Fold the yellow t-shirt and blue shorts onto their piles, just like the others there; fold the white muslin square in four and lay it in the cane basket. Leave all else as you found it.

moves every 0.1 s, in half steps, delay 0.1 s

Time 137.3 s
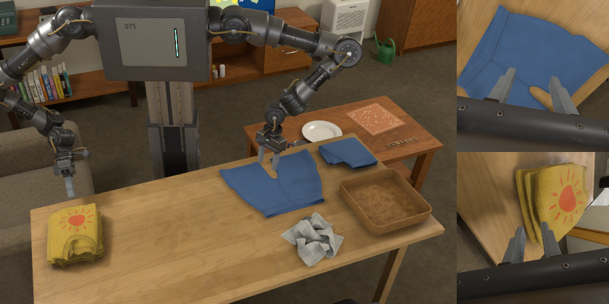C541 R357796540521571433520429432026e295707582 L535785569491598483429505570056e596679593

R499484504
hold
hold
hold
R501494492506500501507
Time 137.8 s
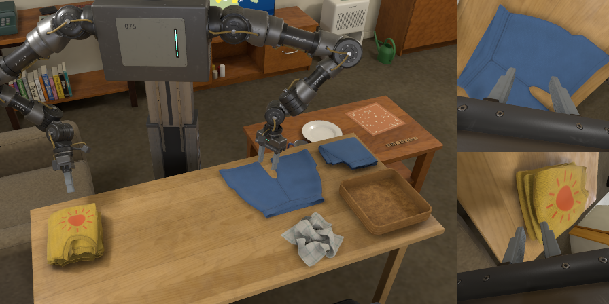C541 R357793541519574436521433429026e293704582 L535785569491598483429505570056e596679593

R505488482510500501514
R508484473514498504500
R512486471516498504507
R512486469518500505500
R510486469520500505506
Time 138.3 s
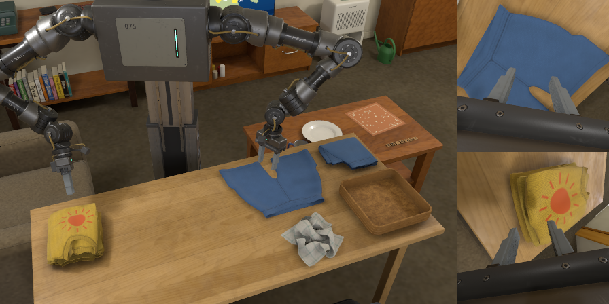C541 R359790535518580443523441423047e291699577 L535785569491598483429505570056e596679593

R511486467520500505500
R513488466520500505507
R514492462521500507500
R512494459523498507507e534464406
R512496459523500507500
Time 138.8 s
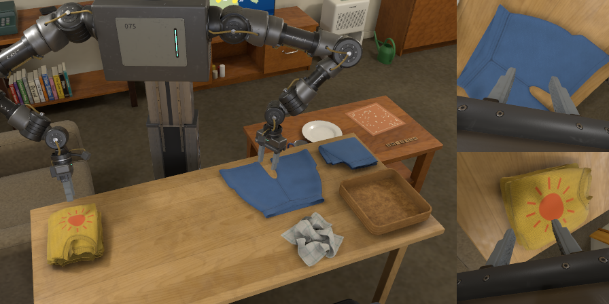C541 R362787527514589457526455414066e293691563 L535785569491598483429505570056e596679593

R512498459525500508507
R514502458525500508500
R515504454525500508500
R517510452525500508500
R517512452523500507500
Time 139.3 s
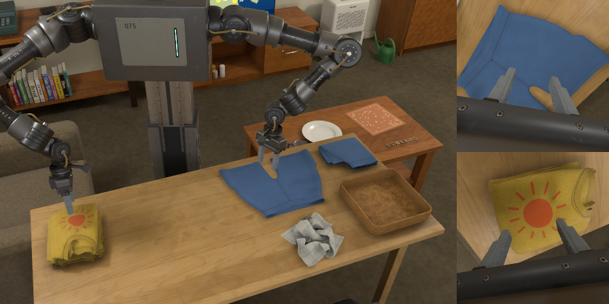C541 R365787516508597476528475407074e305685542 L535785569491598483429505570056e596679593

R516514456523500507500
R513514464521500507500
R510516471519500507500
R507518481517500507500
R505522491514500504500
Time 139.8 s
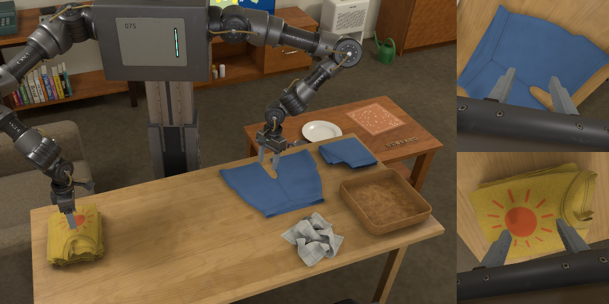C541 R369791506502600495529494405074e319685528 L535785569491598483429505570056e596679593

R503526496508500503500
R500532500504500501500
R500534500e515516496
R498524502
hold
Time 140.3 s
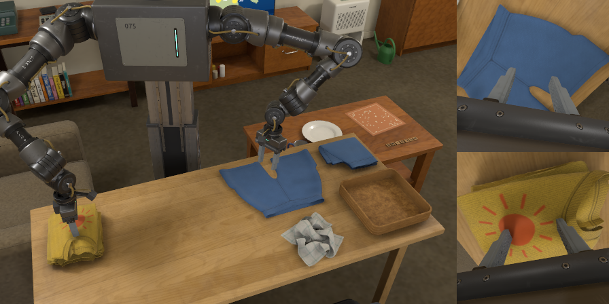C541 R369798505501600500529500404074e326688525 L535785569491598483429505570056e596679593

R500500500
hold
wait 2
R500504500
R500508500
R500510502
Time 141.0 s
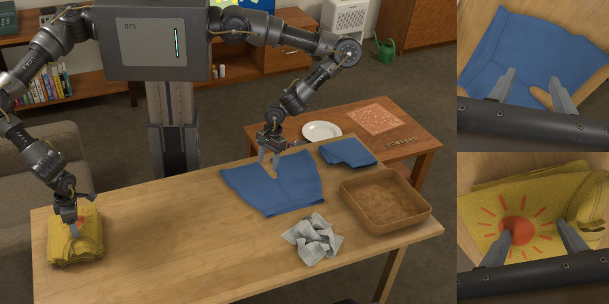C541 R369799505501600500529500404074e326689525 L535785569491598483429505570056e596679593

R500510502
R500512500500500502500
R500512500
R500512500
R500498500
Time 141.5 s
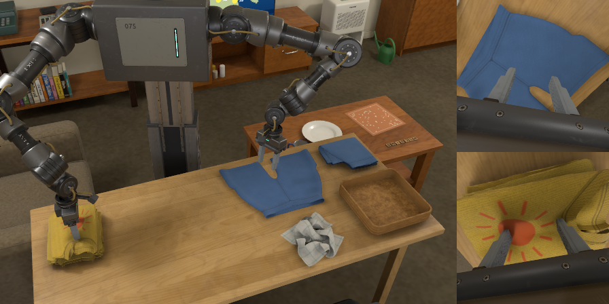C541 R369802505500600500529500404074e328691525 L535785569491598483429505570056e596679593

hold
hold
R498502500
hold
hold
R500488500
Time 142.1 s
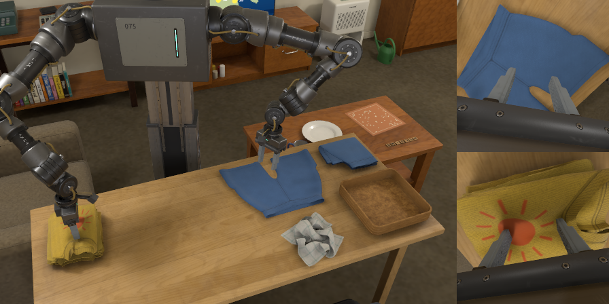C541 R369801505500600500529500404074e327691525 L535785569491598483429505570056e596679593

R500476502
R500468502
R501466504500502500500
R503464505498504500500
R505464505496506497500
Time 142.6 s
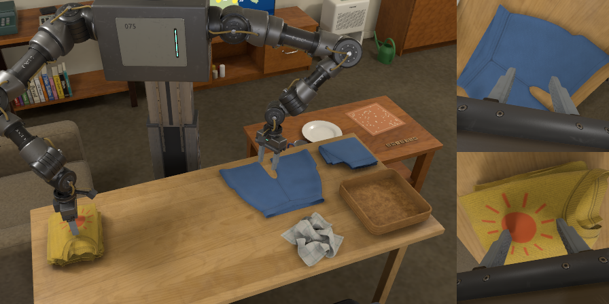C541 R369796506500600500529500404074e325687525 L535785569491598483429505570056e596679593

R506468511494508497500
R510468518492510497500
R515470524490512497500
R518470529491512495500
R519474533491512495500
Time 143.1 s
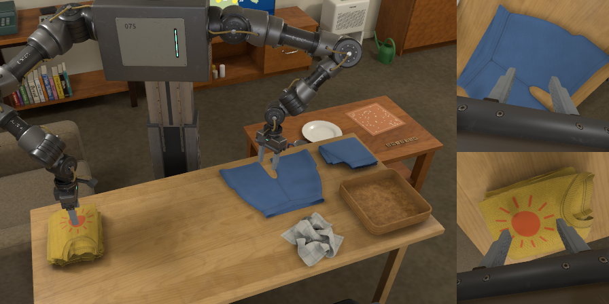C541 R372787509502600494521494403074e320683527 L535785569491598483429505570056e596679593

R521478535492512497500
R523482538492510497500e502498498
R525484536492510497500
R523488536494508497500
R520492531496508497500
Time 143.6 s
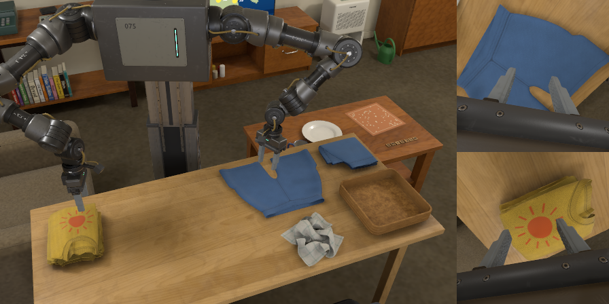C541 R377781518504599486511485402074e319683528 L535785569491598483429505570056e596679593

R511496520
R503500507498502500500
R500500500
R500500500
hold
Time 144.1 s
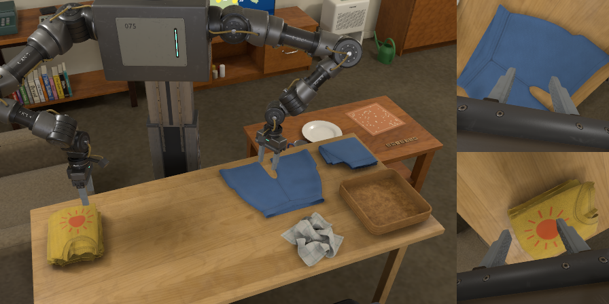C541 R380780522505598483507483402074e320684527 L535785569491598483429505570056e596679593

R500500498500500500497 L495500495
R499500492502498500500 L482500485500502502500
R498500488 L471500476499504504497
R496502485502498500500 L468500471497506504500
R496502483502498500500 L466500469498506502500
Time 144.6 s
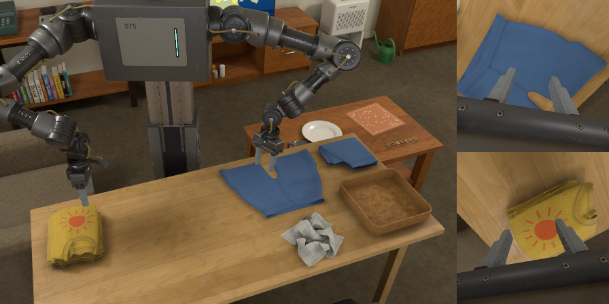C541 R379780521505599484509484402071e320684527 L532785566489598483430504572053e595682592

R496500483502496500500 L462500468500506502500
R496500483500496500496 L461498464499506504500
R496502483502496502500 L461500464497504504500
R496502483502498502494 L457500463497506504500
R497500479502498500500 L453500461499506504497
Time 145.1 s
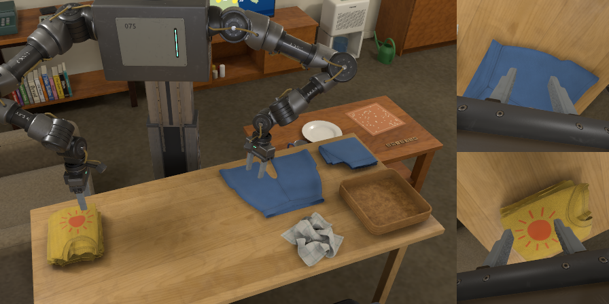C541 R379781516504599486512485402065e320683527 L522785557485597482434504575053e592691586

R497500481502496500500 L453500459499506504500
R495502479502496500500 L451500459497506506500
R495502479502496500496 L450500456497508506500
R495500477502496502500 L448500456497508506500
R497500477504496503500 L448500456499508504500
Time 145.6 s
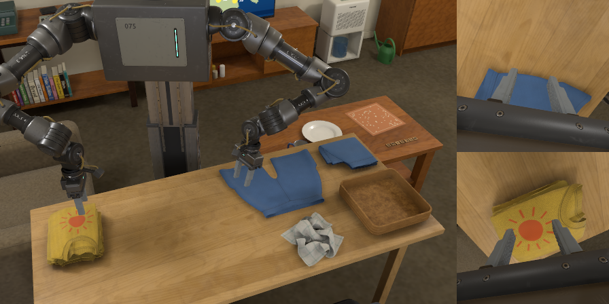C541 R377781511504599488515487402061e321682526 L509785546480596481439502579050e585701576

R496500475504496501500 L448500454499508504497
R496502475502496500496 L446500452497508506500
R495502477502496500500 L444500452497506506500
R495500477502496502500 L442498453497506506500
R495500477502496502500 L442498451497508506500
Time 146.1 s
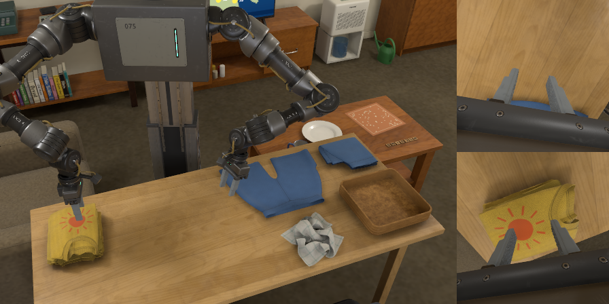C541 R377781505504599491518490402057e322681525 L496785534474595481444501583047e576709564

R496502475502496500496e512490490 L446500452497508506500
R496502475504496501500e512490490 L445500450497508506500
R496500475504496501500 L444500452497508504497
R495500477502496502500 L444500452497508504500
R495502477502496502496 L444500452497508506496e457508460
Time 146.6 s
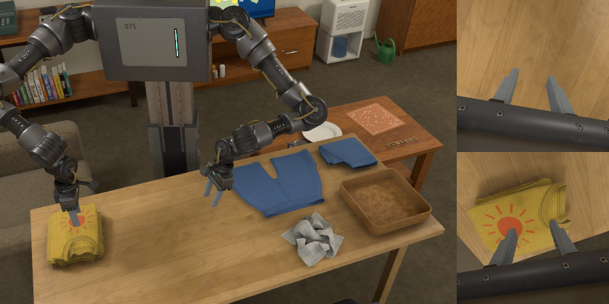C541 R375782498503600493522493403053e325679522 L481785522469593481450501586046e565715553

R495502477502496502500 L444498452497508506500
R495502477504496501500 L446498454497508506500
R497500477502496500500 L448500456497508506500
R497500477502496500497 L448500454497506506500
R495500479502496502500 L450498456497506506500
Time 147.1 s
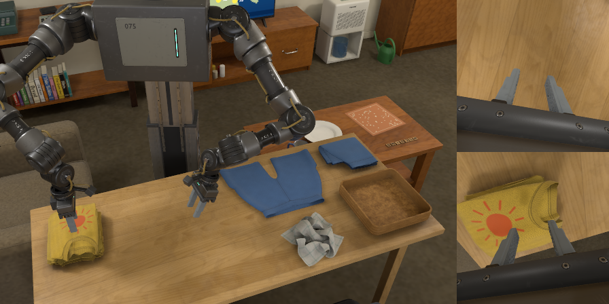C541 R374782493502600495526495403046e328679521 L467785509463591482456500590043e553717544

R495502479502496502500 L451498459499506504497
R497502479502496500500 L453500459499508504500
R497500481502496500496 L455500461497506504500
R497500481502496500500 L457498461497506506500
R496500483 L459498464497506506500
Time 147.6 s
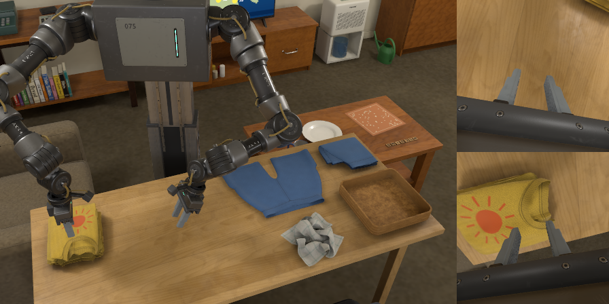C541 R373782487501600498529497404042e331678519 L455785499458589483461500592040e542718536

R496500483502498502500 L461500464497506504500
R496500483502498502496 L462500468497504504500
R498502484502496500500 L464500469497504504497
R496502485502498500500 L468500471497504504500
R498500488502498500500 L468498473498504502500
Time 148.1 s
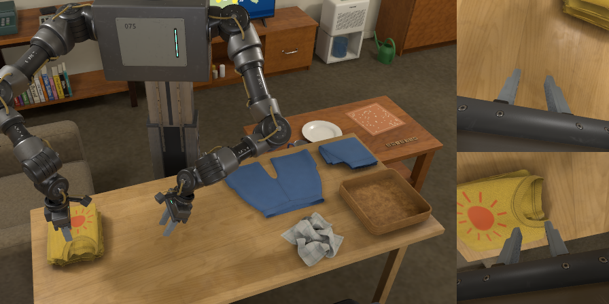C541 R373783483501600499532499405038e334678517 L446785490454587483466500594040e533718531

R499500490 L477498480500504502500
L487498490
R500500500500500500497
R500498502500500500497
hold
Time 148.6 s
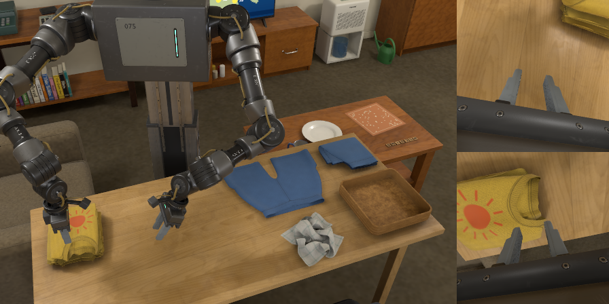C541 R372783481501600500532500405035e336679516 L442785487453587484468500595037e528717529

hold
hold
B500500501
B500500506
B500500513
B500500520
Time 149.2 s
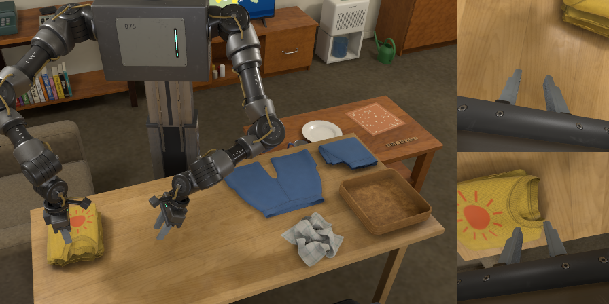C541 R373783481501600500533500406035e336678516 L443785487453587484467500594037e528717529

R504500499 L504500501 B500500527
B500500534
B500500539
B500500545
B500500551
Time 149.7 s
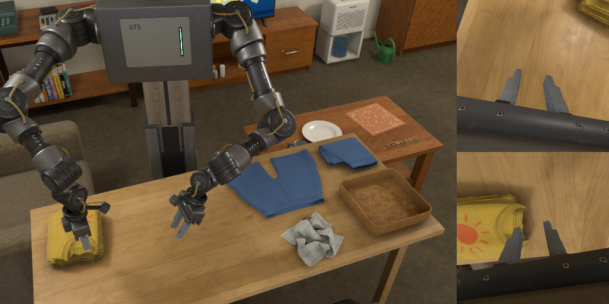C541 R391783474501600500544500410035e348679505 L459785488455587478456500590037e537717539

B500500557
R502498500 L502500500 B500500561
B500500566
B500500571
R502500500 L502500502 B500500573
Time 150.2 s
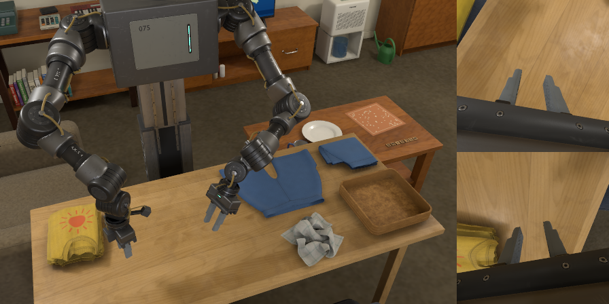C541 R424783467501600500563500423035e375678488 L487785496461587469437500577037e552717563

B500500577
B500500579
B500500581
B500500585
R502498502 L500498502500498500500 B500500584
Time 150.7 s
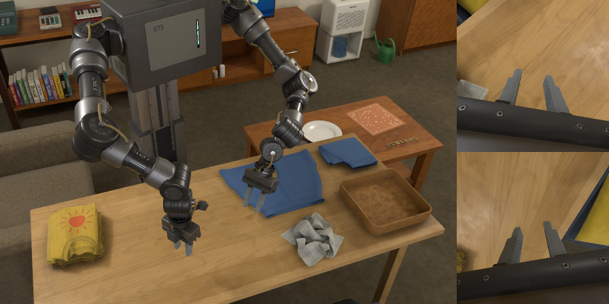C541 R469783469500600501583500444035e415679475 L521785516472587459417500556037e563717598

R500498502498498500500 L500498502 B500500586
B500500584
B500500586
B500500584
B500500584
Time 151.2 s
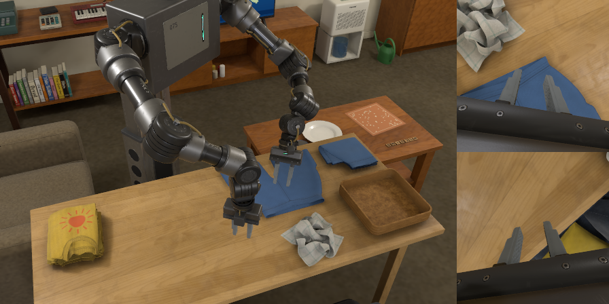C541 R514783486500600500597500474035e460678475 L549785547487587452403500526037e563718638

B500500579
B500500579
B500500575
B500500570
B500500566
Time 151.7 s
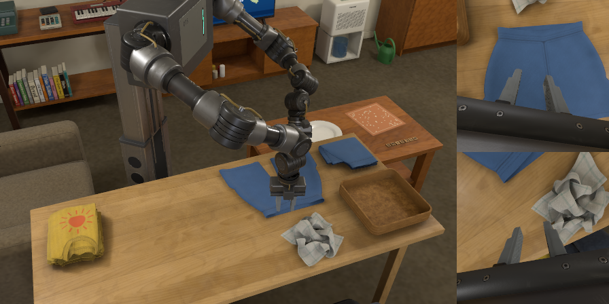C541 R549783514500600500600500503035e501678488 L565785582501587450400500497037e551718674

B500500563
L500500498 B500500557
B500500552
R498500498 B500500546
B500500540
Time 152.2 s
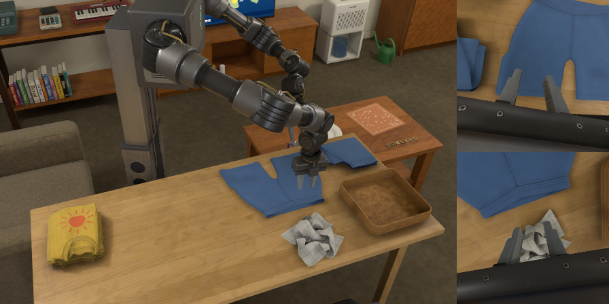C541 R569783540500600500597500525035e529678505 L569785610512587451403500475037e536718697

B500500534
L498500498 B500500528
B500500521
B500500514
R498500498500502500500 L501498496500502500500 B500500508
